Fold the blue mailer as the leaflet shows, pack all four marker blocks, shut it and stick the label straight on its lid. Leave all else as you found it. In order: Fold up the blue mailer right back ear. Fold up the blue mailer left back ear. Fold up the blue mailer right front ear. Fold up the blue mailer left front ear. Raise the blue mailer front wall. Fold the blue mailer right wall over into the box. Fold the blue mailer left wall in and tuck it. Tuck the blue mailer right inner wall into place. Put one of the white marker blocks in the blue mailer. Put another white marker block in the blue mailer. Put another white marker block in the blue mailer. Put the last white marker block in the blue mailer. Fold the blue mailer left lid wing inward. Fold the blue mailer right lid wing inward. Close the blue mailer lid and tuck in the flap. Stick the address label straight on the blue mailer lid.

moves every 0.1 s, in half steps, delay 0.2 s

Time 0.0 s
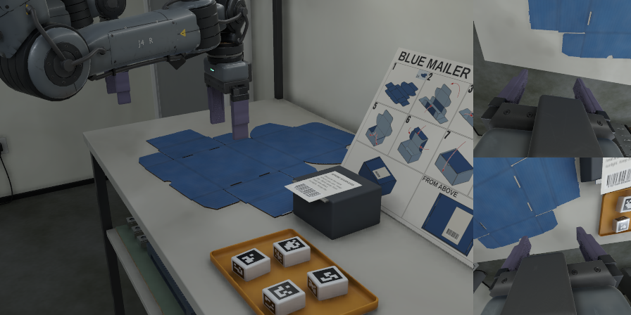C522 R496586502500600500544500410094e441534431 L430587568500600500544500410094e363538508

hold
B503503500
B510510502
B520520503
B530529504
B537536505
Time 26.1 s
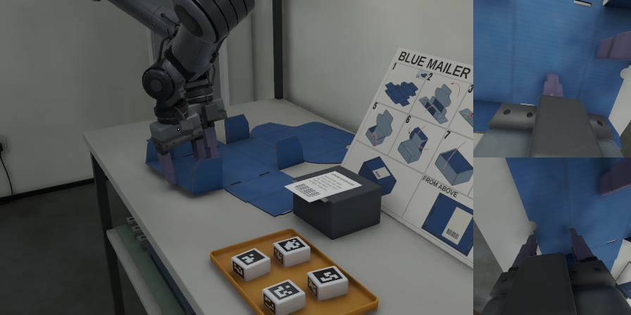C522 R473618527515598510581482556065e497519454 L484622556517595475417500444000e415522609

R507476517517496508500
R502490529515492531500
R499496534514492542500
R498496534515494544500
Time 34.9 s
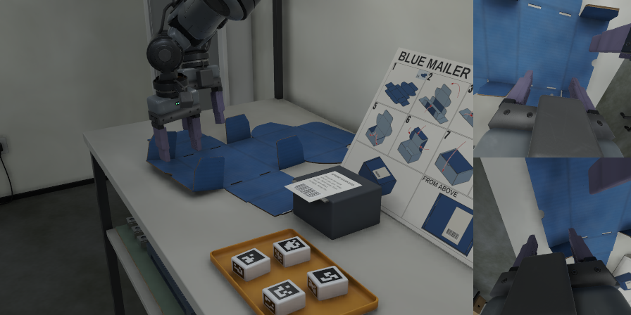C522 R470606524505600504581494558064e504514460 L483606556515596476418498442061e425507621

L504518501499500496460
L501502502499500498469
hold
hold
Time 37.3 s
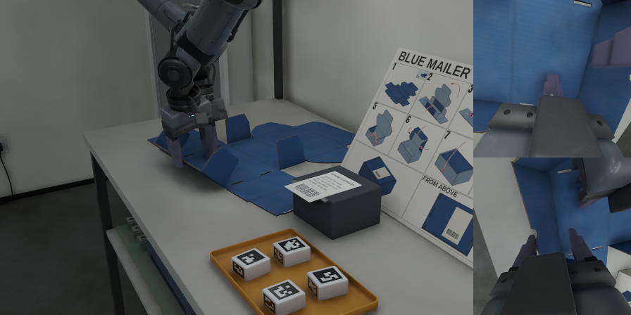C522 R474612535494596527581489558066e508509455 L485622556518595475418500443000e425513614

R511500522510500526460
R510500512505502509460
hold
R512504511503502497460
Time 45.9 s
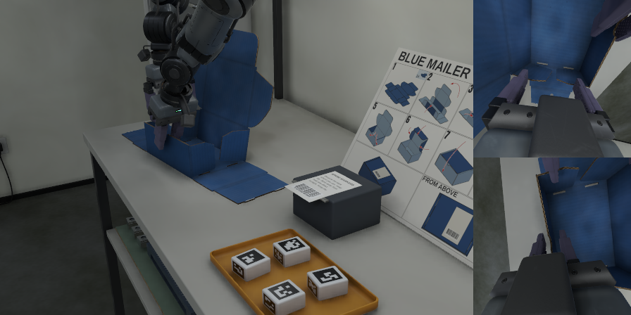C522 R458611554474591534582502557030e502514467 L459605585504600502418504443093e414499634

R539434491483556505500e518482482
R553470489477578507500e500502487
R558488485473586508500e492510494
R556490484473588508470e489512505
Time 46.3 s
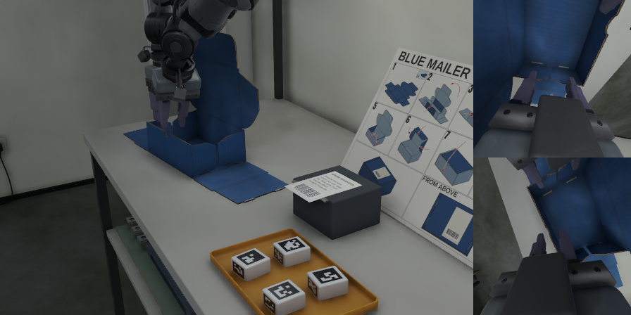C522 R466598552484594531598510519030e506512463 L458606584499600499418499443061e414500633

R558490485473590508500e487512514
R557494481471590508500e488510522 L501516504
R560494476471590508500e491504526
R561496467475584507500e510486520
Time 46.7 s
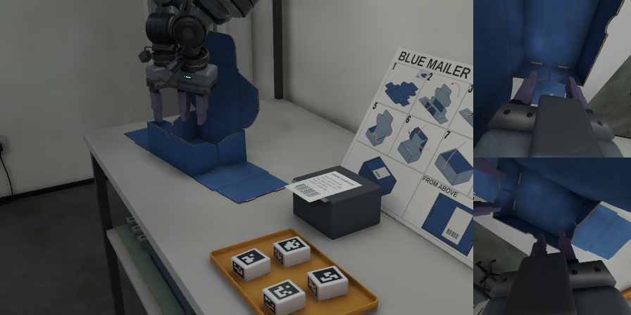C522 R478596548494598517586513451013e503514465 L457606584499600499418499443060e414500633

R569506438482556503500e524476476
R575514409490526501500e525478430
R573518395
R574522397
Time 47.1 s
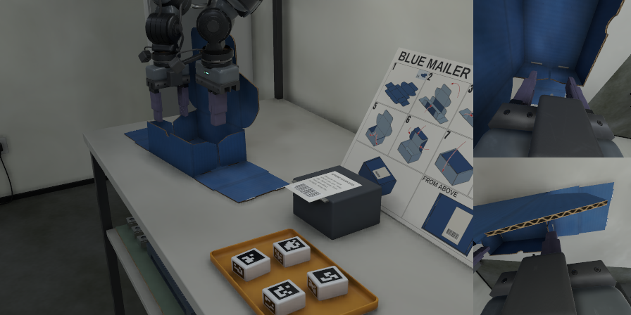C522 R493597535496600506557507418000e507510460 L458606584499600499418499443060e414500633

R569530401
R566544405
R557568418
R545584435
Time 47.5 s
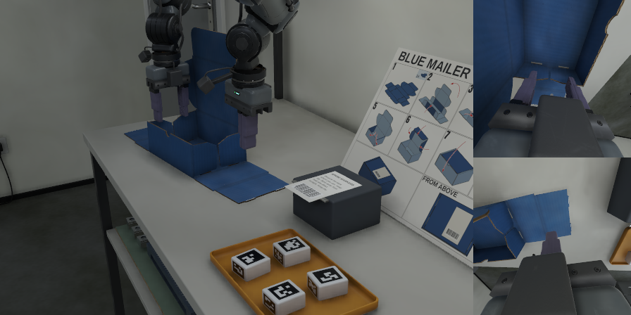C522 R508604513496600505557507418000e507506440 L458606584499600499418499443060e414500633

R524558462
R509518489
hold
hold
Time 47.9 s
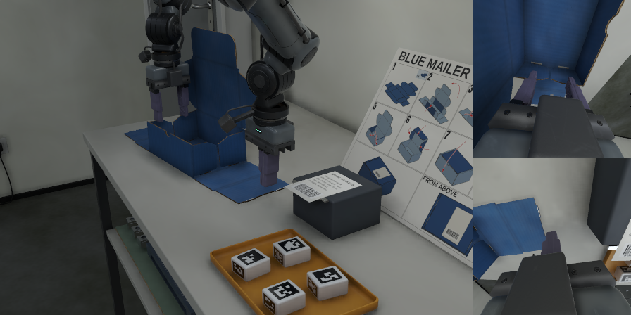C522 R515616504496600506557507418000e505507437 L457606584499600499418499443060e414500633

R504522507500498500500
R506542513500496500500
R501542512
R500532506
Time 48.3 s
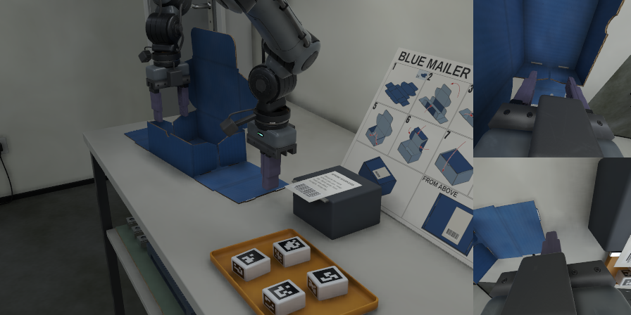C522 R515620505496600506558507419000e504510440 L457606584499600499418499443060e414500633

R497516505
R492504509
R489504514
R487502519
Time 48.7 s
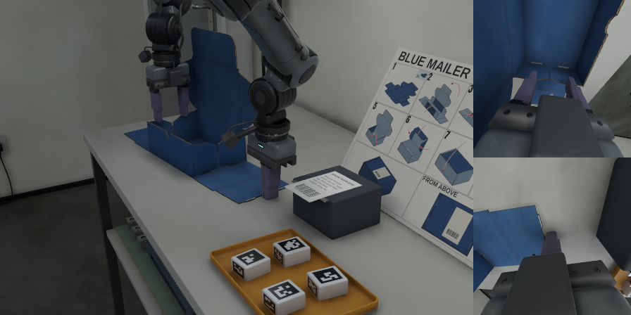C522 R515624506496600505558506419000e503512443 L457606584499600499418499443060e414500633

R486494517
R492486509
R493480511504500501500
R493480511506500500500
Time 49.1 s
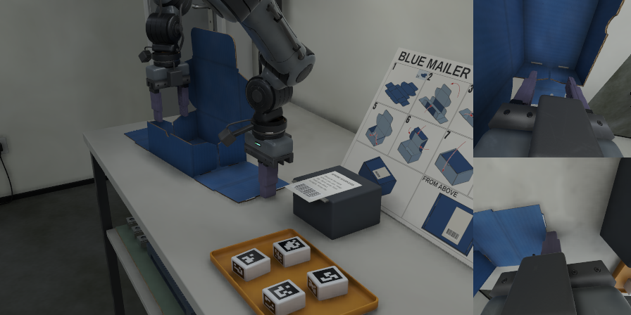C522 R514623508497600504558506419000e503512443 L457606584499600499418499443060e414500633

R491480511510500499500
R489478514515500500500
R487474519528502496500
R481470527543504491500
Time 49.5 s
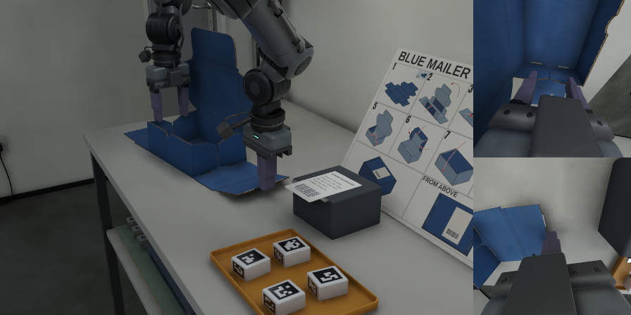C522 R514618508498599510558509419000e503510438 L457606584499600499418499443060e414500633

R472468533550506494500
R466468541551508502500
R458474550547506511500
R454484555539502520500e486506489
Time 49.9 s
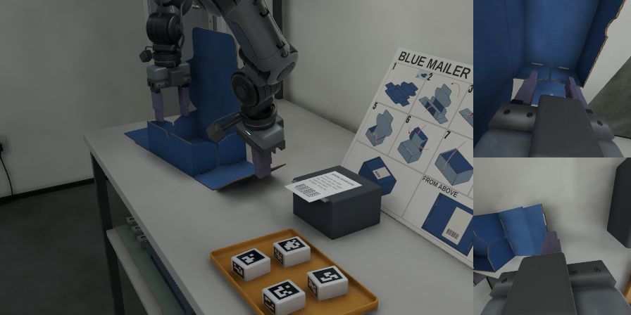C522 R511611513504591541555532423000e498507422 L458606584500600500418500443059e414500633

R470502538523500514500
R481520527507500504500
R485536521494500493500
R493544506484500488500
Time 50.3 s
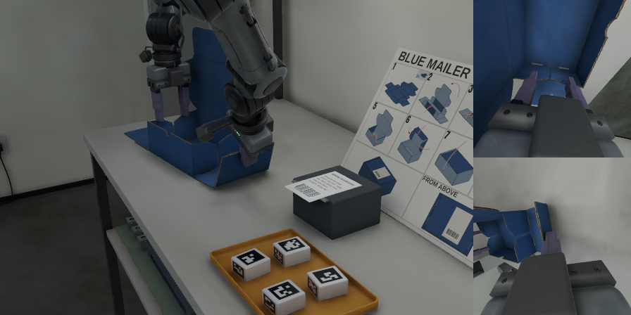C522 R504612522497583556550550429000e496509422 L458606584500600500418500443059e414500633

R496532499487500491500
hold
hold
hold
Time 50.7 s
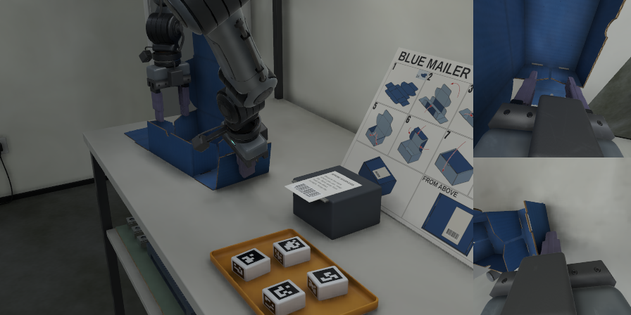C522 R504617522502587549553541426000e495513426 L458606584500600500418500443059e414500633

R492490509500500500518
R490478515500500500536
R491470517503500503500
R494468516507500504540
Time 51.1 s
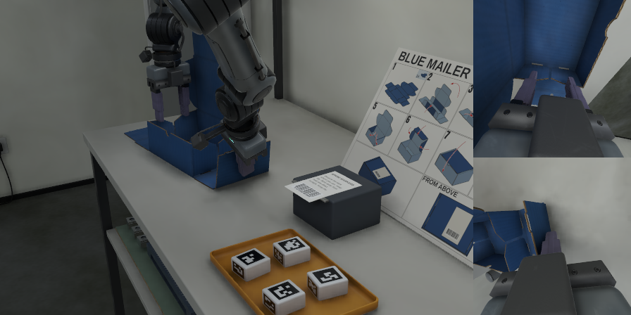C522 R503615524502587549553540426002e495512426 L458606584500600500418500443059e414500633

R495470518508500506535
R492474523508502506500
R490478528508502506500
R488482531507500504500e505502509
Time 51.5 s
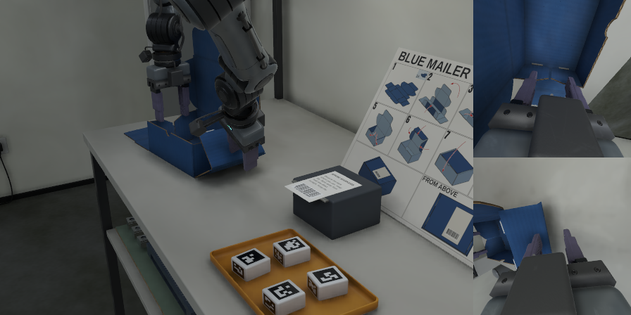C522 R502609527499585553552546428051e496511425 L458606585500600500418500443059e414500633

R484484536e505506517
R479486542502502501500e500512523
R474490547e498516530
R474496547
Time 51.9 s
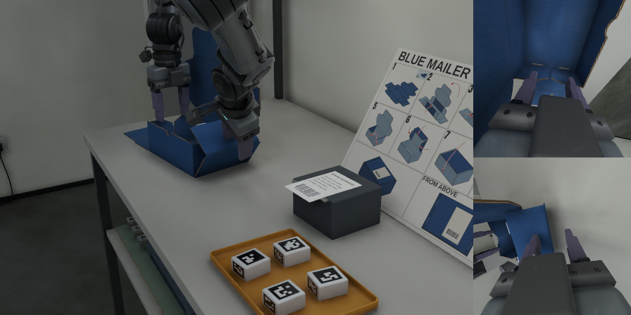C522 R498605534497582557551550430051e496512428 L458606585500600500418500443059e414500633

R476500545
R476504538497500497500
R475506535494500495500
R476508532489502493500
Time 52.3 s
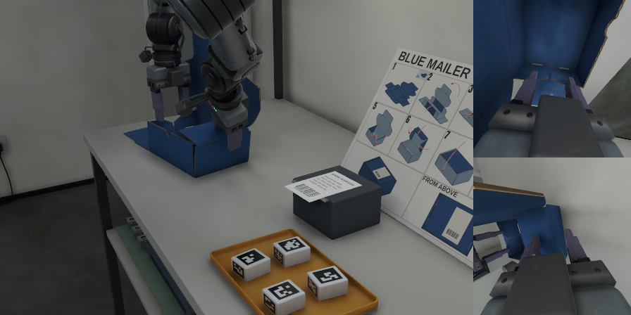C522 R492605544497582556551550430052e495516435 L458606585500600500418500443059e414500633

R483516520477502484500
R489526512465500475500
R493532504460500470500e495520581
R496534501459500468493e489518584
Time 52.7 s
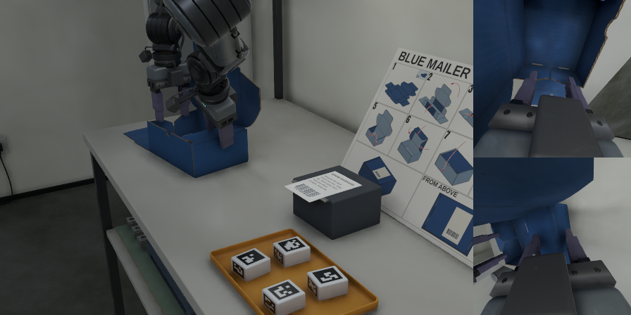C522 R489608549507590543555532423052e494521446 L458606584500600500418500443060e414500633

R499534498470500469500e490512565
R501530496485500471483
R503526491500502477500
R503518491508500483490
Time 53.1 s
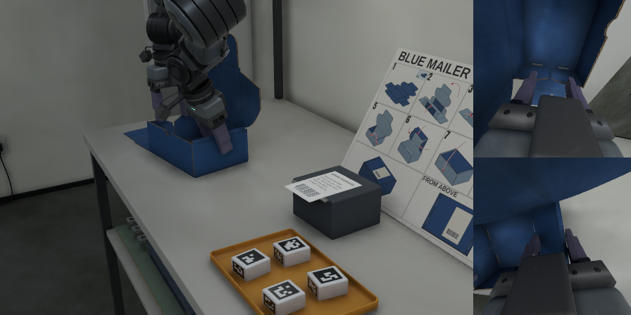C522 R489614549529593522559501419049e493523460 L458606584500600499418499443060e414500633

R496512495511500486490
R499508490511500486481
R507504488508500485500
R515502487504500484470
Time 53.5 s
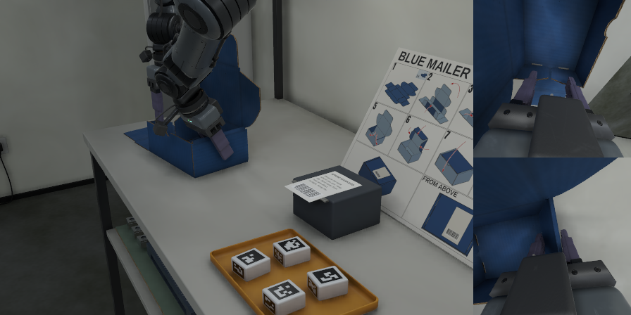C522 R490616548539588528559500419038e497520461 L458606584500600499418499443060e414500633

hold
R507500494499502496500
hold
R503504497 L497512503502498499500
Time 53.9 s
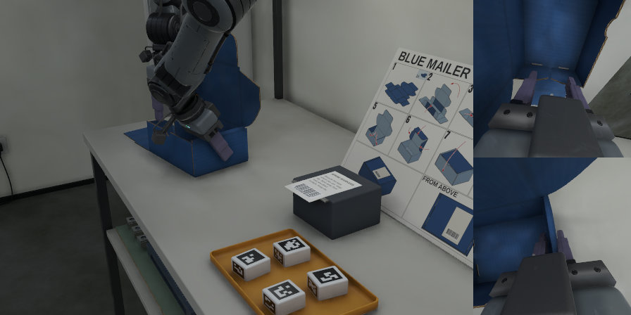C522 R491616546545584530559498419016e499518462 L458606585500600500418499443060e414500633

R503510497 L487482514500482500500
R503518497 L477454530498460499500
R500522500 L466460548498436499500
R500532500 L457490559498418501460
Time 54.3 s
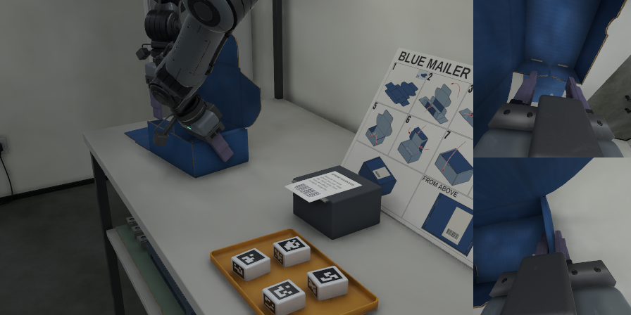C522 R492617546545584531558499419014e499518462 L456601587500600499427499431061e410497637

R500538500 L450506565496410501460e424484526
R499540498496502495512 L451508567496408501460e423482523
R501538498491500490500 L453508566496410499460e424480518
R501536498487500485500 L451512567496410499460
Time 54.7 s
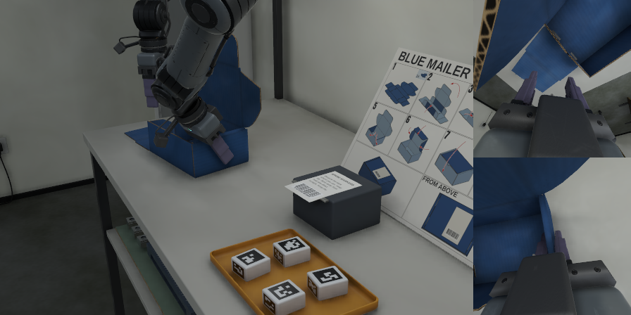C522 R492619546543585530558499419014e497519462 L446600601501600497485497401044e393494642

L448520572494412502471
R499530502497502490500 L446532572496420501500
L449558567498448501500
R499528504 L458576556500478500500
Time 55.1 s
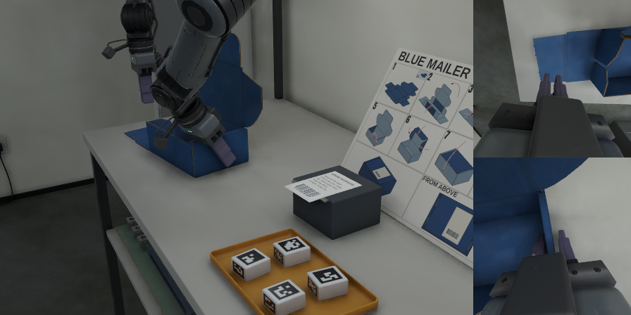C522 R492620545545586524559492420027e496520464 L436605616504600494550493413000e378490645

R499520504 L477550534500494500500
R499512504 L489514514
R499512504
R499514504
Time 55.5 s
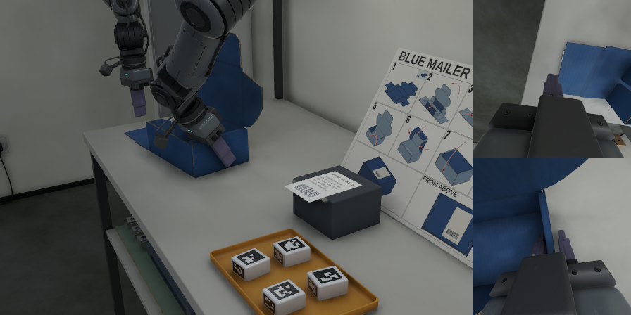C522 R492619545546586524559491420027e496520463 L430616623504600494558493419000e376493643

R499514504 L496500501
hold
hold
hold
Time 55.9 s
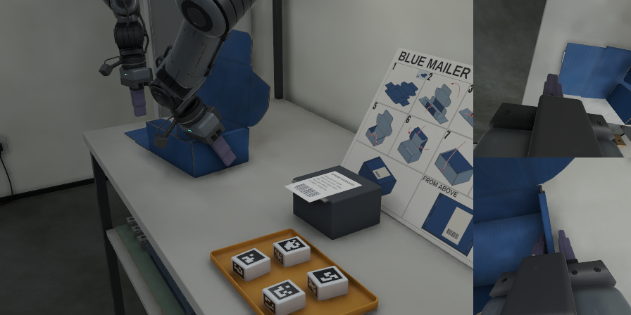C522 R492619545546585524559491420027e496520464 L430616623504600494558493419000e376493643

hold
L501522504
L506542507
L505542503
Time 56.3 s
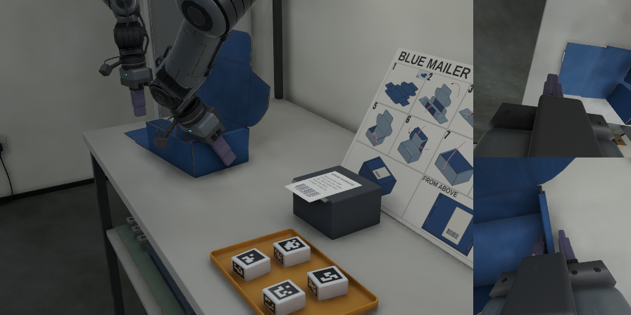C522 R492619545547585524559491420027e496520464 L431618623504600494558493419000e377494642

L502530501e519516492
L503516495
L507506494
L511506488
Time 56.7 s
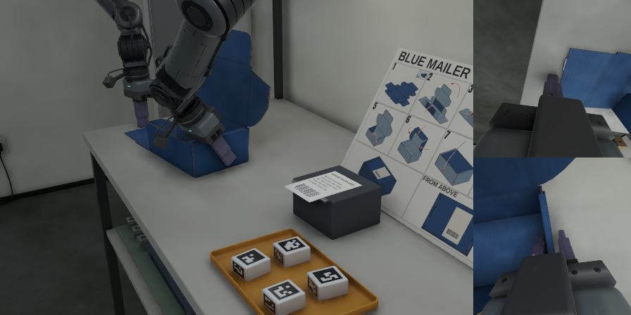C522 R492619545547585524559491420027e496520464 L432624623504600495558494419000e381498641

L514504483
L515496481497502497500
L510488485
L505482490497500497500
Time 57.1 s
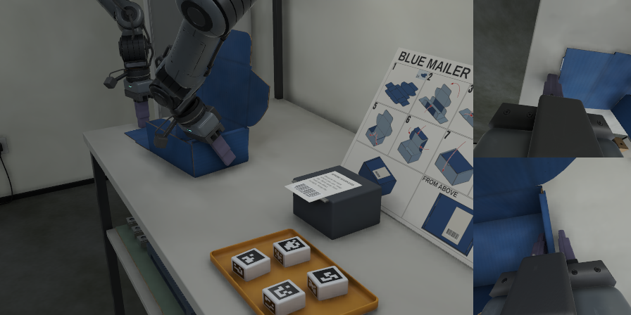C522 R492619545547585525559491420027e496520464 L433624622503600495558494419000e382499640

L507480489498500494500
L507478488497500490500
L508478485498500486500
L513476480496498472500
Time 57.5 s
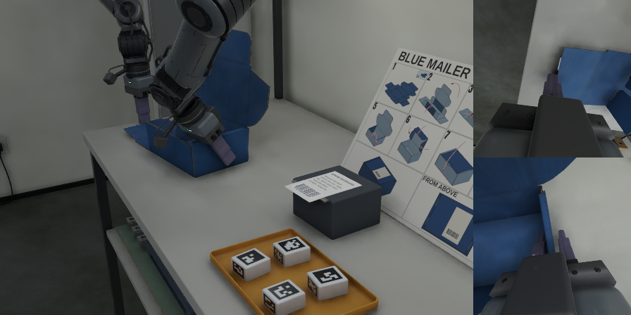C522 R492619545547585524559491420027e496520464 L433620621506600495558492419000e379496642

L517470474493496456500
L522466462490494451500
L530468452484494453500
L537474441474496460500
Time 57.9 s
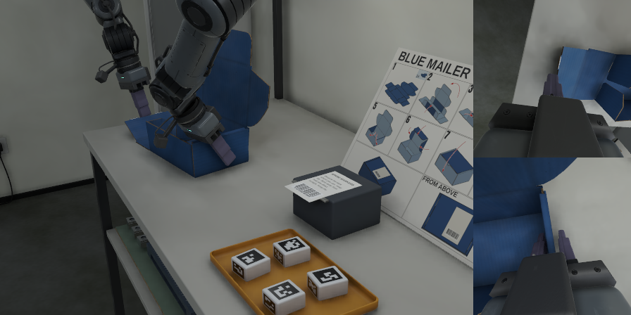C522 R492619545547585525559491420027e496520464 L435613619532595494557476421000e367490643

L534486444470498469500
L525500464480500483500
L519520472
L516536477505500503500e528532490
